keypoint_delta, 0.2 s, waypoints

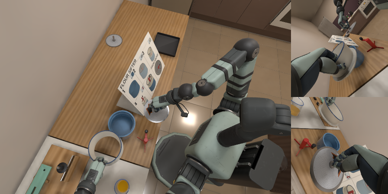R 99 746 277, -3 100 0, -100 -3 -3, 1, tips 13 32 104, 17 43 105, 4 49 106, -10 39 102. L -139 755 22, 10 93 35, -26 36 -90, 0, tips 13 -34 104, 17 -44 105, 2 -42 104, -10 -42 102. Base. Camera 957, 5 91 42, 100 -5 0

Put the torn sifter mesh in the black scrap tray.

R526486545498500500507501504t501511496i500495498m500493497r500500500 L500500499500499501500499501t498467480i498523486m502510494r501505497
